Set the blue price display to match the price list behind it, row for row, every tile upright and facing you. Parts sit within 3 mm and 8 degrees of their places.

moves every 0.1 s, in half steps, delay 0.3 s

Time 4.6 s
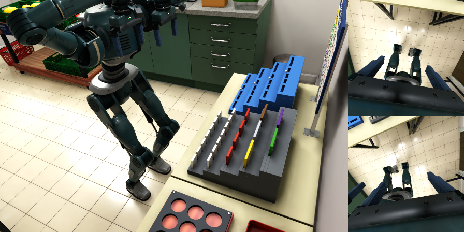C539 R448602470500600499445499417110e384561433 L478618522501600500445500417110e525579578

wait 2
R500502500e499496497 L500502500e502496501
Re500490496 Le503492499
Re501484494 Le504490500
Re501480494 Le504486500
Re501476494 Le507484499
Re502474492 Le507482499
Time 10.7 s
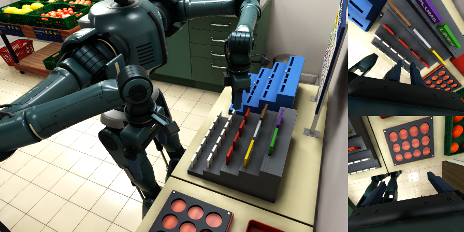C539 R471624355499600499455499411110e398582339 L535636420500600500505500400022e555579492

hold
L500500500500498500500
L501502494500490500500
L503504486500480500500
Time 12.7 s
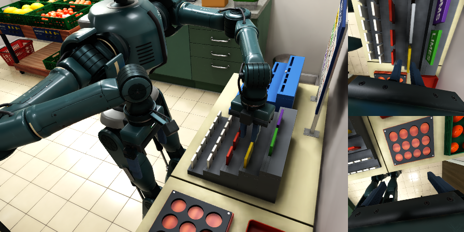C539 R470624355499600499455499411110e398582339 L540646390499600500581501442022e541585465

L501508498
L500502500500498500500
hold
hold
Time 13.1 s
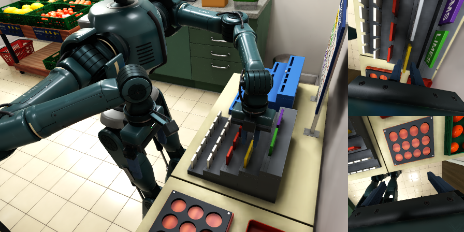C539 R470624355499600499455499411110e398582339 L541649388500600500589500454022e539587462

L502512496
L503524495
L500536496
L499542497
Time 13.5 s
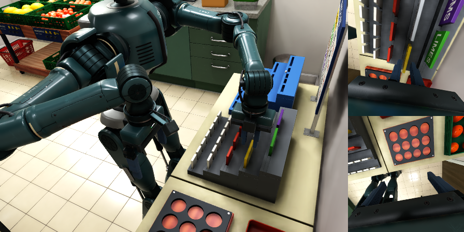C539 R470624355499600499455499411110e398582339 L541650388500600500589500454022e539587462

L500536500
L502528501
L500514500
hold
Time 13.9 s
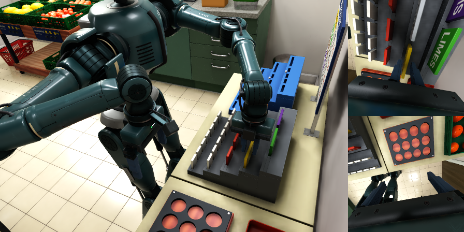C539 R470624355499600499455499411110e398582339 L541657387500600500589500454022e537591461

L500500500
hold
L500500500500500500478
hold
hold
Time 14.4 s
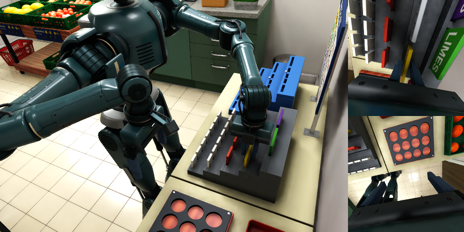C539 R470624355499600499455499411110e398582339 L541660387500600500589500454022e537593461

hold
hold
hold
L500498500
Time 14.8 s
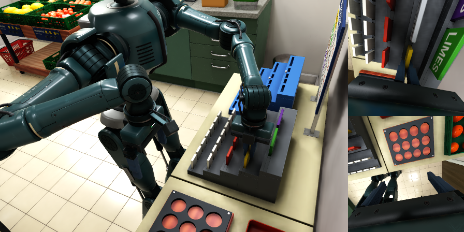C539 R470624355499600499455499411110e398582339 L541660387500600500589500454007e537593461

L500484500
L502464501
L503440504
L505424509
L511410519
L519406529
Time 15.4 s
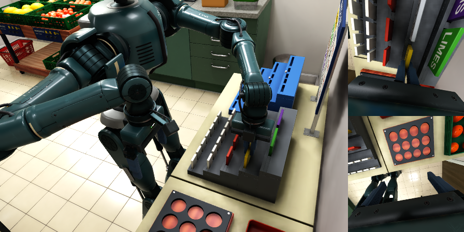C539 R470624355499600499455499411110e398582339 L541656387500600500589500454007e537591461

L529414545
L536426560
L543442572
L549456582
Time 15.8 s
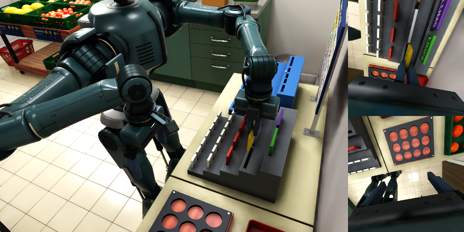C539 R470624355499600499455499411110e398582339 L543638391500600500589500454007e542581466

L554470586
L551482587
L553492588
L556498591
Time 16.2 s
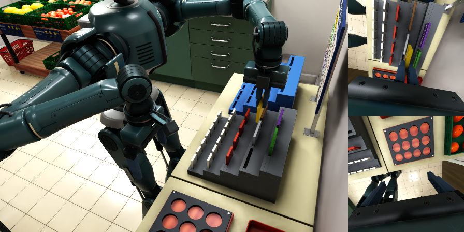C539 R470624355500600499455499411110e398582339 L552624406500600500589499454007e550574481

L554504591
L554508591
L555512589
L555514589
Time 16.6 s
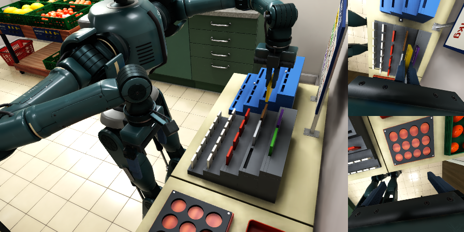C539 R470624355500600499455499411110e398582339 L564622426500600500589500454007e556573500

L555514589
L554512591e491506573
L553512588e489500564
L555512589
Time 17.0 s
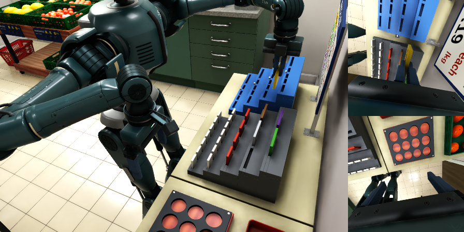C539 R470624355500600499455499411110e398582339 L575624446500600500589500454007e557576518

L553514588
L554516591
L555514589
L555512589
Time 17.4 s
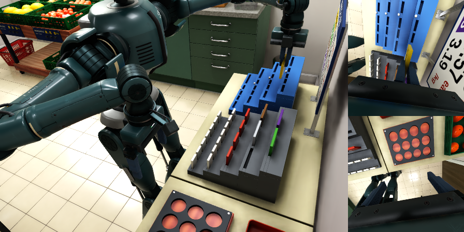C539 R470624355500600499455499411110e398582339 L587627465500600500589500454007e555577532

L553512588
L555514589
L555514589
L550514584
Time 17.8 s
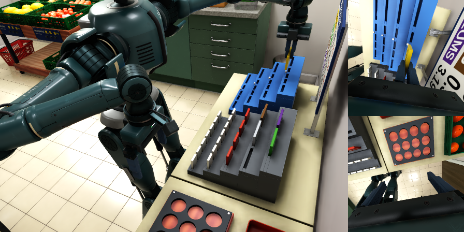C539 R470624355500600499455499411110e398582339 L599630485499600500589500454007e551579543

L541518571
L535520557
L524524538
L511526519
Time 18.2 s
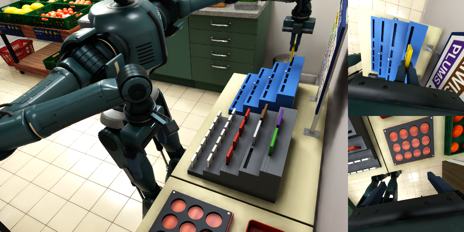C539 R470624355500600499455499411110e398582339 L610633505499600500589501454007e549581547

L504516506
hold
hold
L495512497
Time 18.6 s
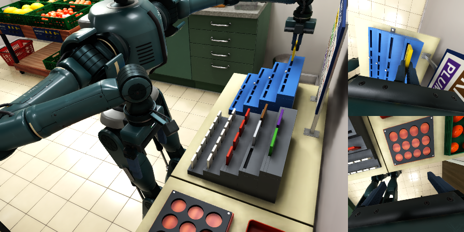C539 R470624355499600499455499411110e398582339 L615638513499600500589501454007e549583548

L493524497
L495526497
L498520499
L500522500
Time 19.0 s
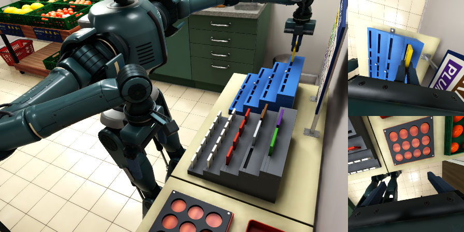C539 R470624355499600499455499411110e398582339 L615640513499600500589500454007e549584548

L500526500e497502501
L500520500
hold
hold
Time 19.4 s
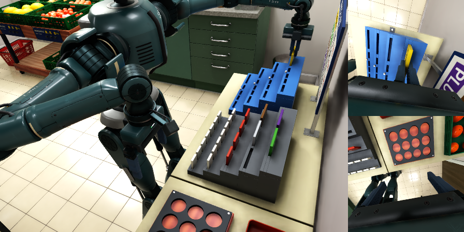C539 R470624355499600499455499411110e398582339 L614645513499600500589500454007e549586548

hold
L499500497500500500515
hold
L500500500
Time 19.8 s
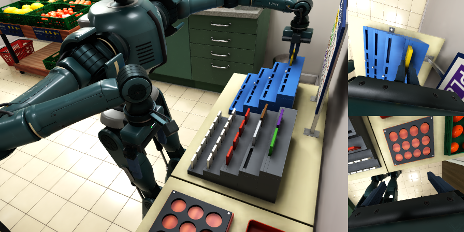C539 R470624355499600499455499411110e398582339 L614648513499600500589500454007e549586548

hold
L500490500
L500474500
L497454492
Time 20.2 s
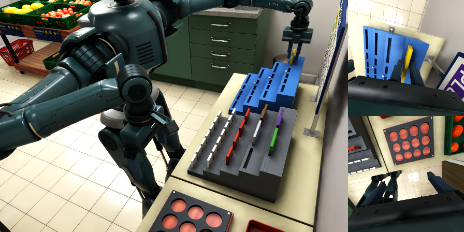C539 R470624355499600499455499411110e398582339 L614648513500600500589500454022e549586548

L491438478
L478438454
L467456426
L458478408
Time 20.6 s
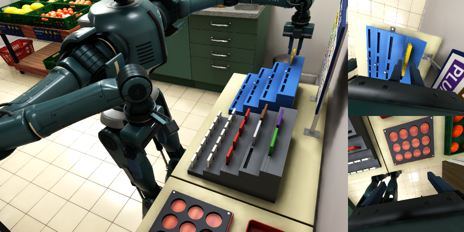C539 R470624355499600499455499411110e398582339 L614640512500600500589500454022e549584548

L456492403
L456500403
L456504403e517494457
L455504400e516494452
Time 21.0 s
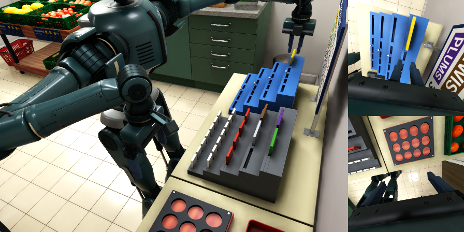C539 R470624355499600499455499411110e398582339 L606632495500600500589500454022e550581545

L454502402e516498448
L454504402e515498443
L456506403
L457502401
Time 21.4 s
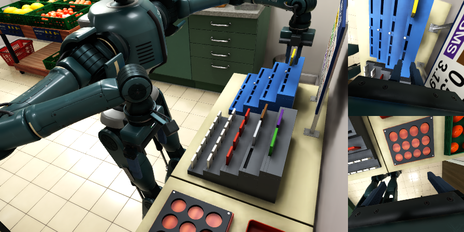C539 R470624355499600499455499411110e398581339 L597632474500600500589500454022e554580536

L455502400
L454504402
L456504403
L454504402
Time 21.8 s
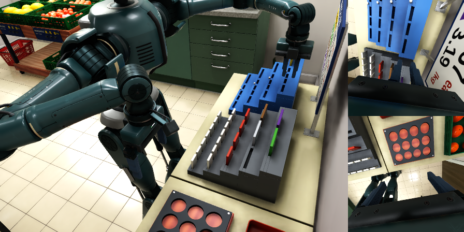C539 R470624355499600499455499411110e398582339 L587633452500600500589500454022e557580522

L454504402
L456504403
L456504403
L454506402
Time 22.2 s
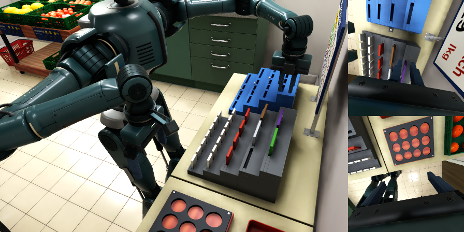C539 R470624355499600499455499411110e398582339 L577634430500600500589500454022e557580504

L455508405
L458520408
L461538415
L470554434
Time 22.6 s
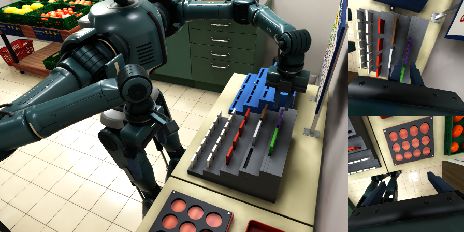C539 R470624355499600499455499411110e398582339 L568635409500600501589500454022e552581484

L483562463498500499500
L494558486
L499548497
L501528498
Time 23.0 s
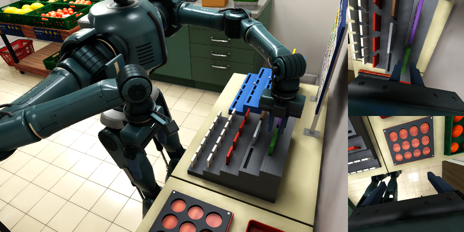C539 R470624355499600499455499411110e398582339 L560644393500600501589500454022e542585465

L500512500
hold
hold
hold
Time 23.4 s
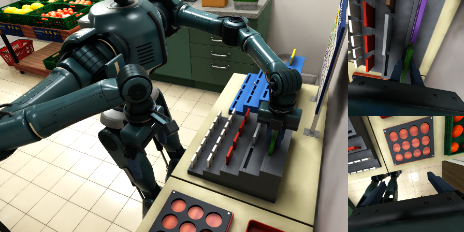C539 R470624355499600499455499411110e398582339 L560653391500600500589500454022e539591463

L500500500500500500478
hold
hold
hold
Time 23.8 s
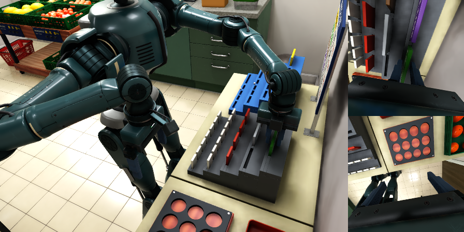C539 R470624355499600499455499411110e398582339 L560653392500600500589500454022e540591463

hold
hold
L500490500
L500474500
L502452501
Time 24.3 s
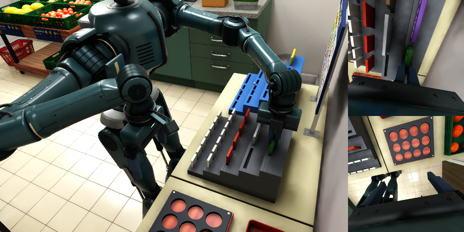C539 R470624355499600499455499411110e398582339 L560653392500600500589500454007e540591463

L502430505
L506416514
L511408528
L515414547
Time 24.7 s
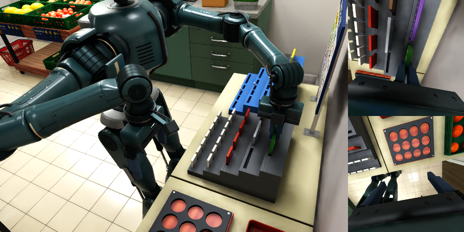C539 R470624355499600499455499411110e398582339 L560646392500600500589500454007e540588464

L521426566
L527444582
L531466593
L532482598
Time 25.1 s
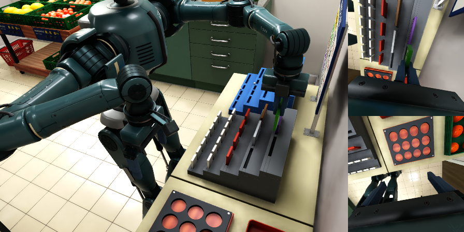C539 R470624355500600499455499411110e398582339 L563627400501600500589499454007e545578471

L532496600
L533508601e521498599
L533516601
L532520598
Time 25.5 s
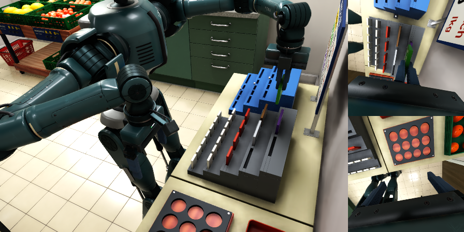C539 R470624355499600499455499411110e398582339 L569620420500600499589499454007e553574490

L532524598
L532528598
L532528598
L531528595
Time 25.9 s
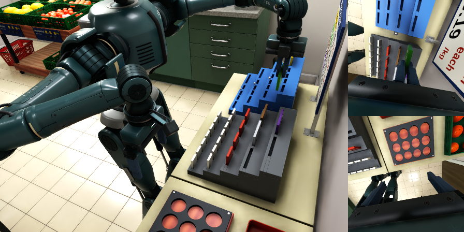C539 R470624355500600499455499411110e398582339 L576623442500600499589500454007e557575512

L532530598
L531528595
L531528595
L531530597
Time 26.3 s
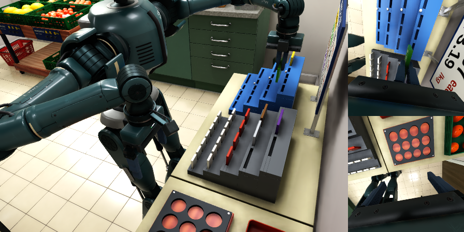C539 R470624355500600499455499411110e398582339 L583630463500600500589500454007e555579531

L531528595
L531528595
L533528596e471506550
L531528595e471504546
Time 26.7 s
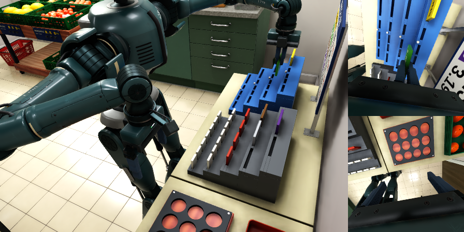C539 R470624355500600499455499411110e398582339 L589636485500600500589500454007e550582546

L530528594e475504539
L528530585e476506531
L523530571501498498500
L518532551
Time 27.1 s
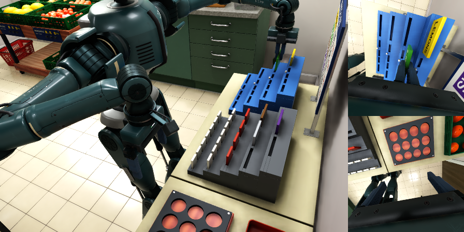C539 R470624355499600499455499411110e398582339 L596643506499600500589500454007e544584557

L509530527
L504522511
hold
hold
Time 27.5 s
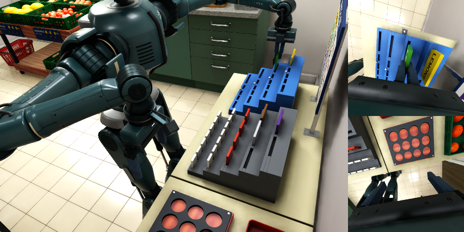C539 R470624355500600499455499411110e398582339 L600649519500600500589500455007e540586562

L500500500
hold
L500506500
L500518500
L500528500
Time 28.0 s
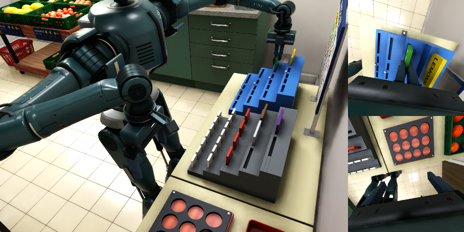C539 R470624355499600499455499411110e398582339 L601652520500600500589500455007e540586562

L500532500
L500526500
L500512500
hold
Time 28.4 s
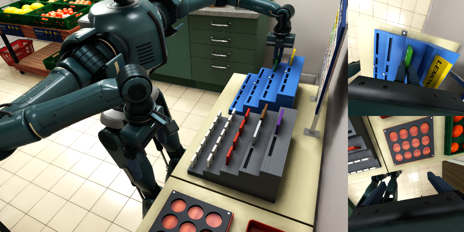C539 R470624355499600499455499411110e398582339 L601656520500600500589500455007e540587562

hold
L500500500500500500515
hold
hold
hold
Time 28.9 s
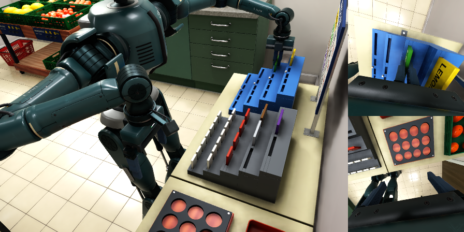C539 R470624355499600499455499411110e398582339 L601658520500600500589500455007e540588561

L500490500
L500474500
L497454492
L491438478
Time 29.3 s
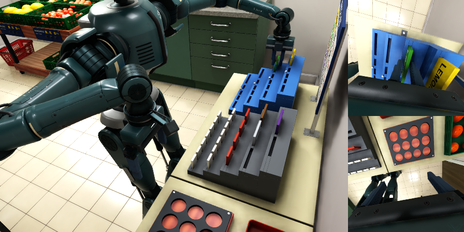C539 R470624355499600499455499411110e398582339 L601658520500600500589500455022e540588561

L481440453
L469456427
L460476407e522490473
L459492402e528492465
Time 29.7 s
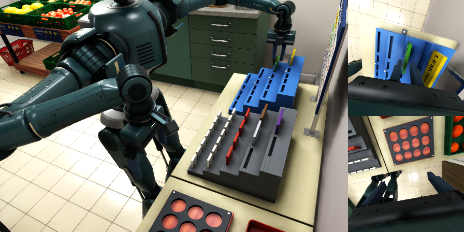C539 R470624355499600499455499411110e398582339 L600649518500600500589500455022e540586562

L459502402e529496459
L457504401
L457504401
L459504402499502502500
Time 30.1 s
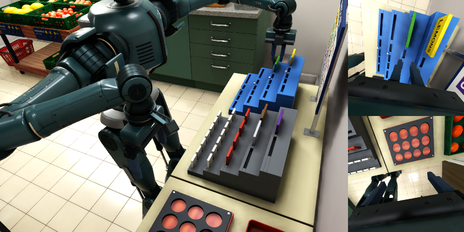C539 R470624355499600499455499411110e398582339 L592643500501600500589500455022e544584557

L457504401
L457504401
L458504404
L459504402e521500419
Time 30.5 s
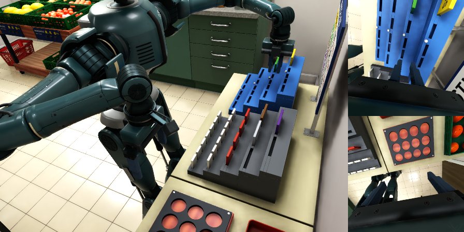C539 R470624355499600499455499411110e398582339 L583644478500600500589500454022e550584545

L460504405e516496421
L460504405
L462506413
L468510424
